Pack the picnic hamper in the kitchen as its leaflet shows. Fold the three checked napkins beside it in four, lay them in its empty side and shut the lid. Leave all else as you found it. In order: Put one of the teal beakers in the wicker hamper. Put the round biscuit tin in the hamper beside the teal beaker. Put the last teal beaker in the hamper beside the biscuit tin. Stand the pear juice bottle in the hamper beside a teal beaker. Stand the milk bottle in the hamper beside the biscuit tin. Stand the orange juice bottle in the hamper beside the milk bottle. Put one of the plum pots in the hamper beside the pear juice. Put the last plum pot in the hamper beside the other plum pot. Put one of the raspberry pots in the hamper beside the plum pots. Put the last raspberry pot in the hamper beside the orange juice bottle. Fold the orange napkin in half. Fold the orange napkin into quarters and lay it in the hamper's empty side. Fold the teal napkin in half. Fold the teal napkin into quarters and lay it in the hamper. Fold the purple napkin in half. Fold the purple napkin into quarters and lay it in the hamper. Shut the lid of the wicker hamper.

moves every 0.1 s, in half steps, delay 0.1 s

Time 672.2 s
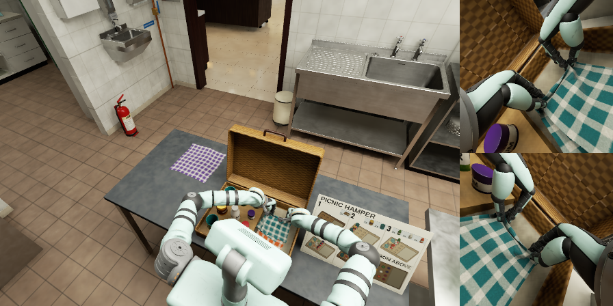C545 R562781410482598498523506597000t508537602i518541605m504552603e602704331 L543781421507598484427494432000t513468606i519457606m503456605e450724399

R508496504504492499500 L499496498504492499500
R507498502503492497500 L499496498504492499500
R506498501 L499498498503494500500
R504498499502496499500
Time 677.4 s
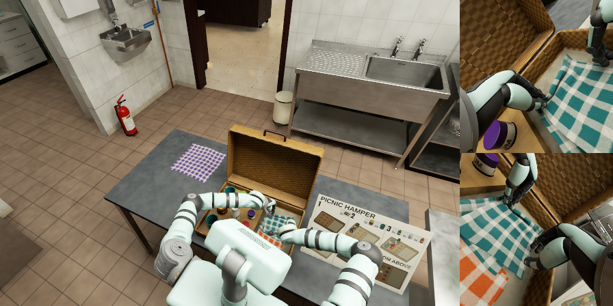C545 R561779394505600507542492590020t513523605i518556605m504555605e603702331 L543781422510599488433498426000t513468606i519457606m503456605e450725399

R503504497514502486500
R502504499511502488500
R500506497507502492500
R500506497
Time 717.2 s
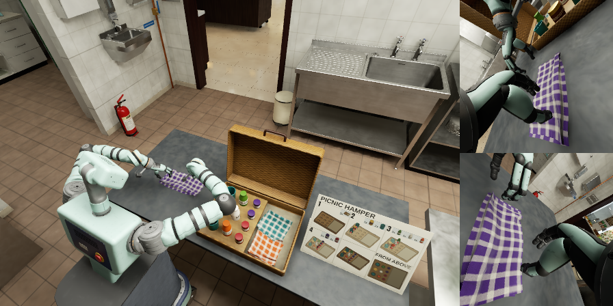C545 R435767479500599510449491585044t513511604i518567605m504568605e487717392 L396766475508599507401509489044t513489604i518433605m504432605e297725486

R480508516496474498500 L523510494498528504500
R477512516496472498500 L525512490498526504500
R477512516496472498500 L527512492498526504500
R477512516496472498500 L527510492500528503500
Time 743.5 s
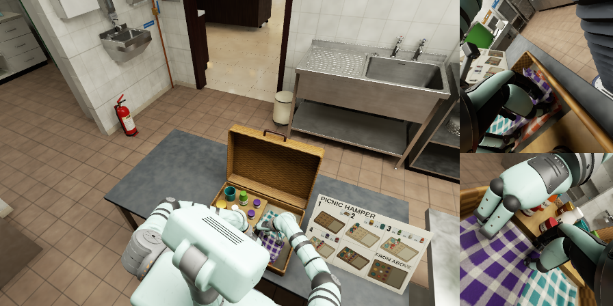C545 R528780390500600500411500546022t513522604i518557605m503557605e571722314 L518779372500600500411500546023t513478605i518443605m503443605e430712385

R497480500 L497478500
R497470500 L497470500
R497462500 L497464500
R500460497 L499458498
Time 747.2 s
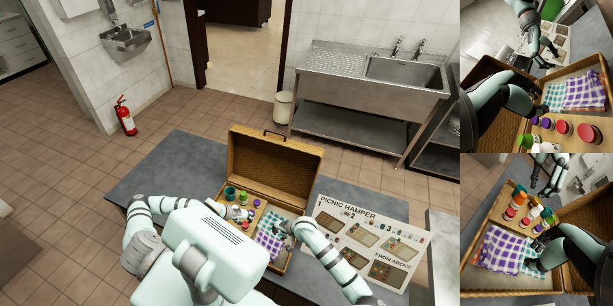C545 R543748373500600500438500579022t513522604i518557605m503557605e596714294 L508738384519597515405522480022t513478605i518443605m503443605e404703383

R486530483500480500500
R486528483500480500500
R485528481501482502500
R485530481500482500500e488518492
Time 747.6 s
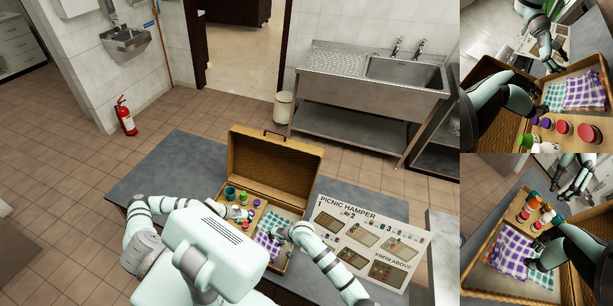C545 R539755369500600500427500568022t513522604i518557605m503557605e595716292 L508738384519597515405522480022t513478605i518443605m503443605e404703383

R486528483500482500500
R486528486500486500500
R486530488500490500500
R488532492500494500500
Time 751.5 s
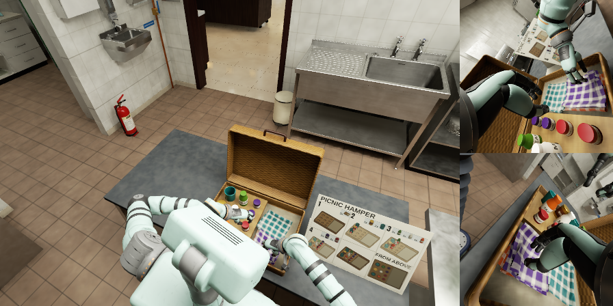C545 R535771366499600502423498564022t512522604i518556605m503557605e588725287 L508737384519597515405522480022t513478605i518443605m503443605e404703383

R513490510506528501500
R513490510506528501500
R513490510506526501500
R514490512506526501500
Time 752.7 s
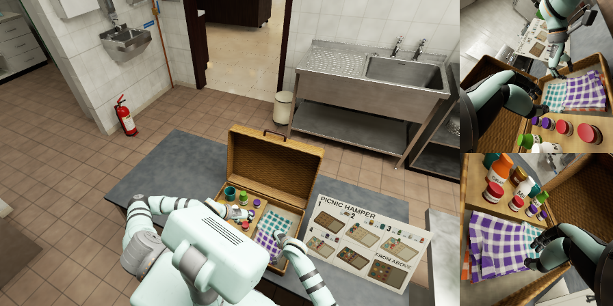C545 R544767375502599514476487596022t512522604i518556605m503557605e578734280 L508737384519597515405522480022t513478605i518443605m503443605e404703383

R518506526504526499500
R520504528504526499500
R518504526506528501500
R517506528506528501500
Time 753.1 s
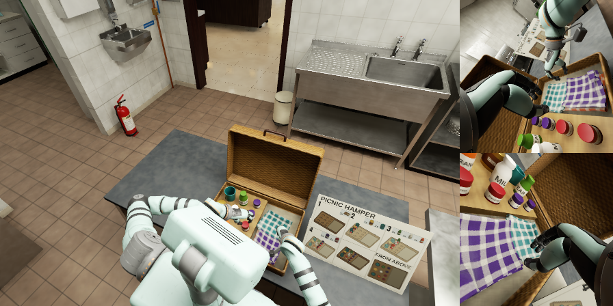C545 R548768382504599516496484599022t512522604i518556605m503557605e571738282 L508738384519597515405522480022t513478605i518443605m503443605e404703383

R518506529506526501500
R518504529507528499500
R517504528507528499500e476504522
R516508523504524499500e494496525
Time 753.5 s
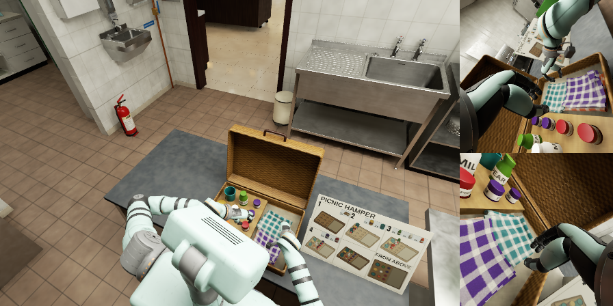C545 R553770388507598519518480596022t512522604i518556605m503557605e564740285 L508738384519597515405522480022t513478605i518443605m503443605e404703383

R513512520503520500500e503492523
R510514513503512500500e507492515
R505516503503506500500e508494507
R502514499
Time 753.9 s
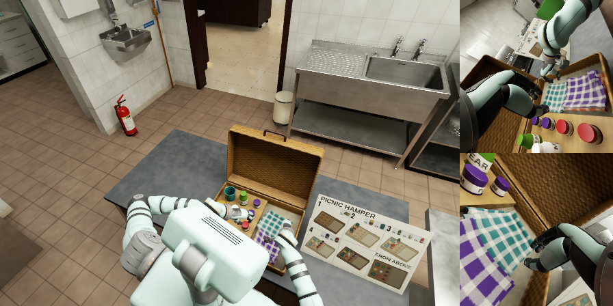C545 R555773392509598520529478593022t512522604i518556605m503557605e564739290 L508738384519597515405522480022t513478605i518443605m503443605e404703383

R502508499
R500504500
hold
hold
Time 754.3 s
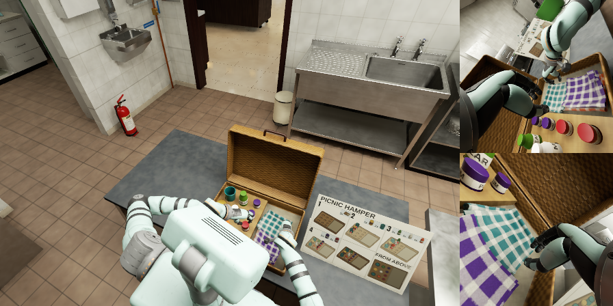C545 R555776393509597520530478593022t512522604i518556605m503557605e564738290 L507738384519597515405522480022t513478605i518443605m503443605e404703383

hold
R499506498499500498500
R497516500
R497520500
R497516500
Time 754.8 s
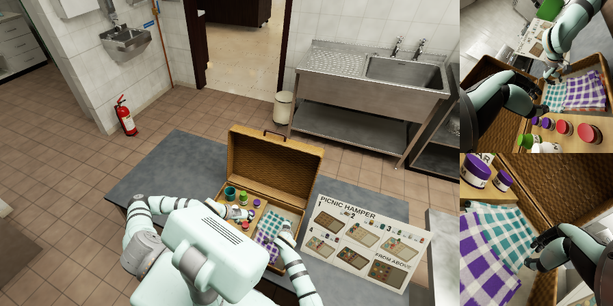C545 R555778393510598520530478593022t512522604i518556605m503557605e563738291 L508737384519597515405522480022t513478605i518443605m503443605e404703383

R499512498
R500510497
R500508497
R500504497
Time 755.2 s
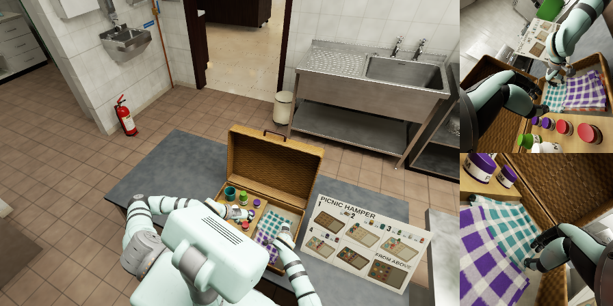C545 R555782393510598520530478593022t512522604i518556605m503557605e563738291 L508738384519597515405522480022t513478605i518443605m503443605e404703383

Rt500500501
Rt501500501
Rt501499501
hold
R500500500
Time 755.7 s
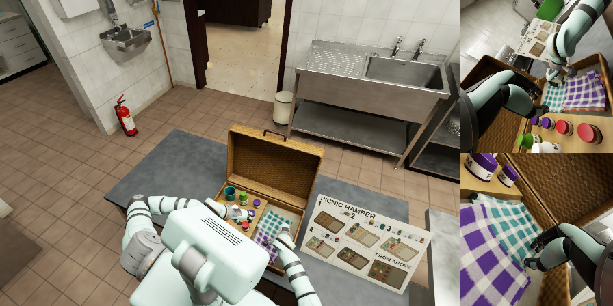C545 R555782393510598520530478593021t512523605i518556605m503557605e563738291 L507737384519597515405522480022t513478605i518443605m503443605e404703383

R497500500
R494500499
R493500501
R493500501t502498500
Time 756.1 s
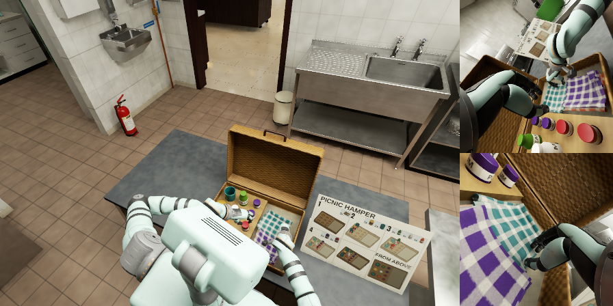C545 R554782393510598520530478593021t511523605i518556605m503557605e562738291 L508738384519597515405522480022t513478605i518443605m503443605e404703383

R493500501t503498500
R492500499
R490498500
R490498500t503497501
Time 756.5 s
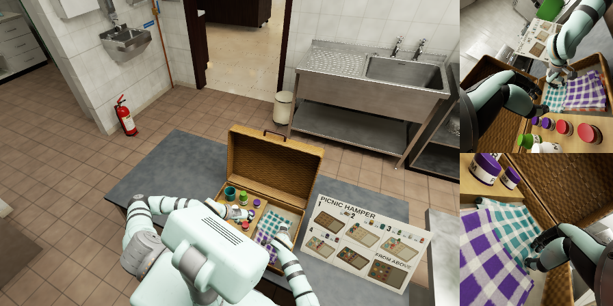C545 R552782394510598520530478593021t512523604i518556605m503557605e561739292 L508738384519597515405522480022t513478605i518443605m503443605e404703383

R493498501
R493498501t503498501
R492500499
R493500498
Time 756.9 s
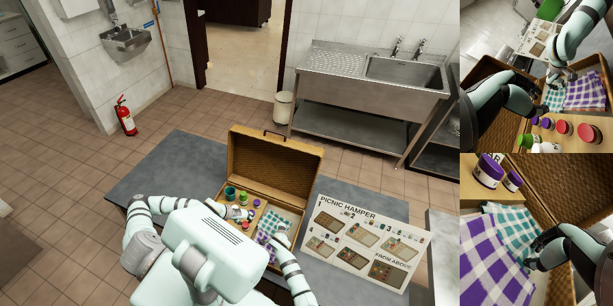C545 R551782394510598520530478593022t513522605i518556605m503557605e560739292 L508737384519597515405522480022t513478605i518443605m503443605e404703383

hold
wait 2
R499496498
R499490498
R500484500t501498500e511496504
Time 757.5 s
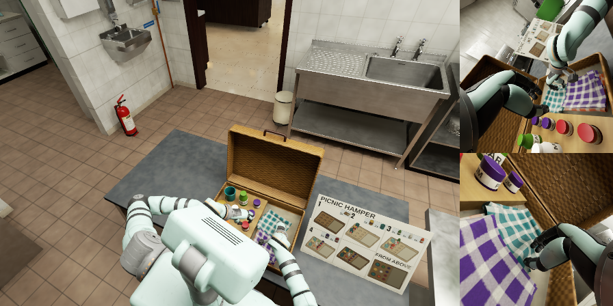C545 R550782394510598520530478593022t514522605i518556605m503557605e559739292 L508738384519597515405522480022t513478605i518443605m503443605e404703383

R502478499t499500499e518492506
R502470496t498501499e521492504
R501460494e517494502
R499454493e508498501
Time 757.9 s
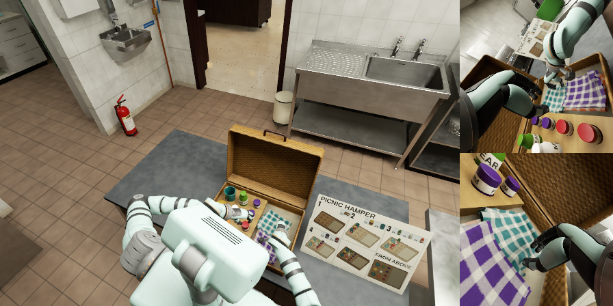C545 R550777394510598520530478593023t514521604i518556605m503557605e562738293 L507737384519597515405522480022t513478605i518443605m503443605e404703383

R500454490e503500498
R500454490e503500498
R500454487e502500499
R503456485e503500495
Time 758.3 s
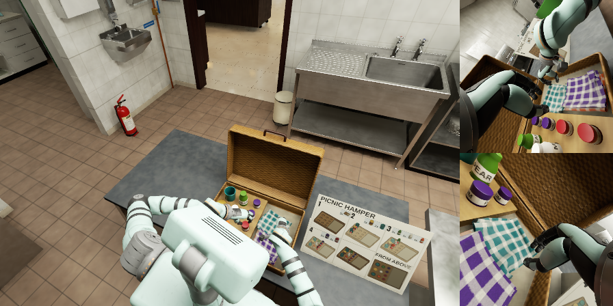C545 R550769393510598520530478593022t513522604i518556605m503557605e564738292 L508737384519597515405522480022t513478605i518443605m503443605e404703383

R507460479498498501500
R509466473496498501500
R513468469496498501500
R515468468496496501500
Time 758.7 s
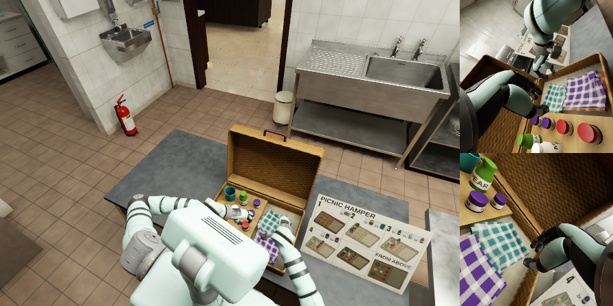C545 R551759388509598518529480593022t513522604i518556605m503557605e565738290 L507738384519597515405522480022t513478605i518443605m503443605e404703383

R514470466496496501500
R514470466496496501500
R515468468496496501500
R515470468496496501500
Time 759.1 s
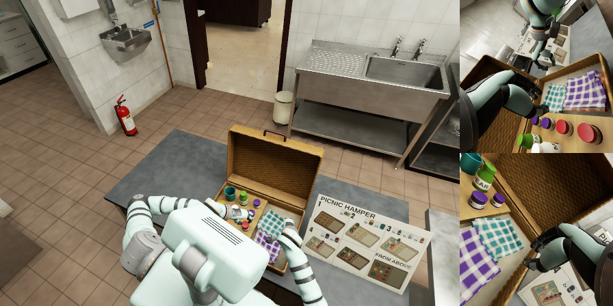C545 R554753381508598516526483595022t513522604i518556605m503557605e567738286 L508738384519597515405522480022t513478605i518443605m503443605e404703383

R515470468496496501500
R514468466494496502500
R512470467
R512474473497498502500e514496492
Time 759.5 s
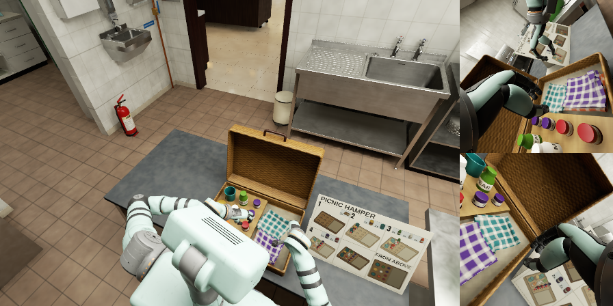C545 R557746374506599513523486596022t513522604i518556605m503557605e569738282 L508738384519597515405522480022t513478605i518443605m503443605e404703383

R510478477
R508482481497498500500
R506488488497498500500
hold
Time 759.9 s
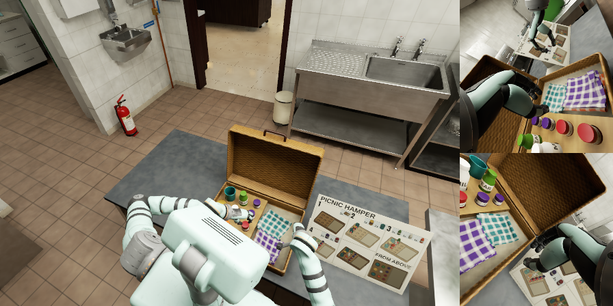C545 R560742369505599511522488597022t513522604i518556605m503557605e571738280 L508738384519597515405522480022t513478605i518443605m503443605e404703383

R500496497
hold
hold
R504496489 L502484506502496499500t500503500i500498501m500498500
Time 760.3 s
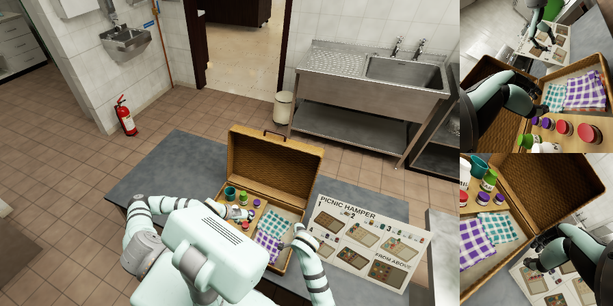C545 R560741368505599510522489597022t513522604i518556605m503557605e572738280 L508738384519597515405522480022t513478605i518443605m503443605e404703383

R508494481498498501500 L507470515502490496500
R514492473 L509458524501486494500i500498500
R518492468497498502500 L511448530502482493500
R521492465496496501500 L512442531504480492500
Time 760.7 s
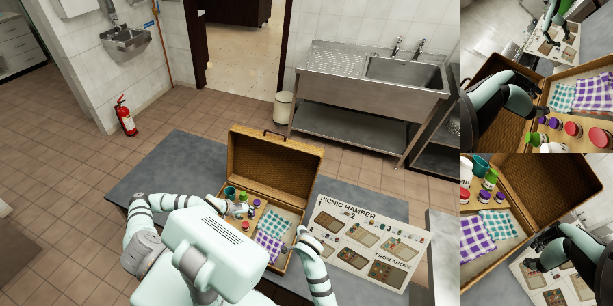C545 R562740364504599509521490597022t513522604i518556605m503557605e573738277 L509731389521596517407525472027t513481605i518441605m503441605e405702384

R521490465496496501500 L512442531502480493500
R518490465 L512444534503480495500
R520492464496498501500 L512444534505480493500
R520492464496496501500 L512442534504482492500
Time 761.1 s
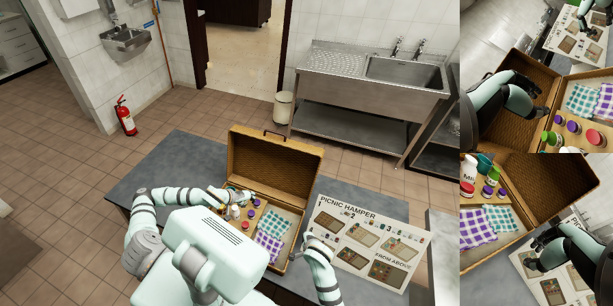C545 R567739357503600507519493598022t513522604i518556605m503557605e576737271 L512718397523595522414530459027t513481605i518441605m503441605e409698387

R519490467497496502500 L512442534504482492500
R519490467497498502500 L512444534504480492500
R520492464496498501500 L512446534502480493500
R520490464497496500500 L513448536503482495500
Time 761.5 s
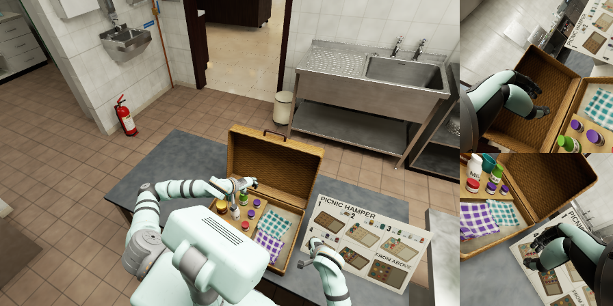C545 R571738349501600504516496599022t513522604i518556605m503557605e580735265 L515706405525593528423536447027t513481605i518441605m503441605e414695391

R519490467496496501500 L517448537505482493500
R519490467 L518452542502482493500
R518492465497498502500 L519456543502484493500
R516492469 L519456543503484495500
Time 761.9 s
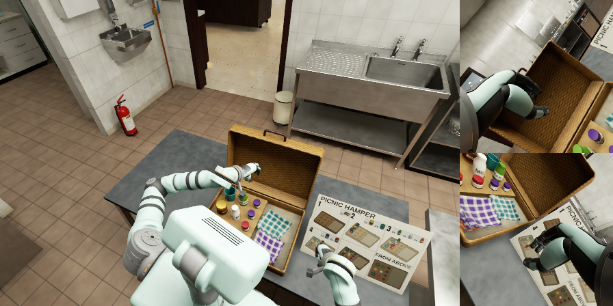C545 R576736341500600502514498599022t513522604i518556605m503557605e583732258 L519696415525591532433540438027t513481605i518441605m503441605e421690394

R513492474497498500500 L519456546503484495500
R509494483497498500500e503496488 L520458548503484495500
R506496488 L521458545505486493500
L519458546505486493500
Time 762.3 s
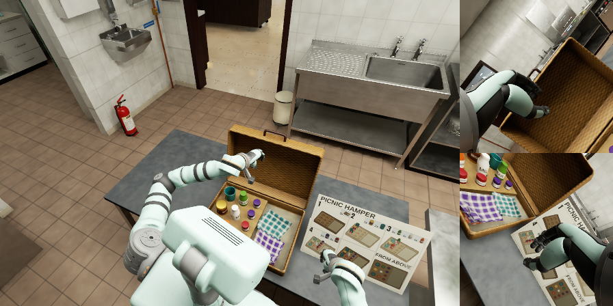C545 R579735337500600500512500599022t513522604i518556605m503557605e585730252 L524687425524590537442544431027t513481605i518441605m503441605e429686396

L520458548502484493500
L520460548502484493500
L521462545503486495500
L522466547503488495500
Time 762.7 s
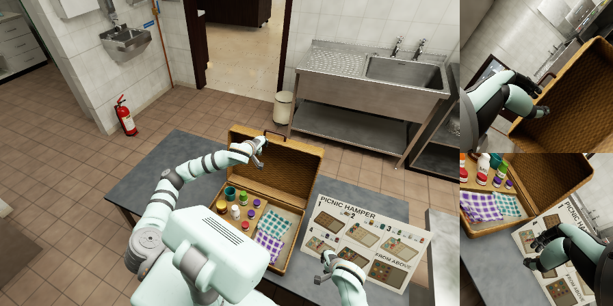C545 R579735336500600500512500599022t513522604i518556605m503557605e585730252 L529678437524588541453547426027t513481605i518441605m503441605e438682397

L522474549503488495500
L523482551505492496500
L525490554503494498500
L525498557
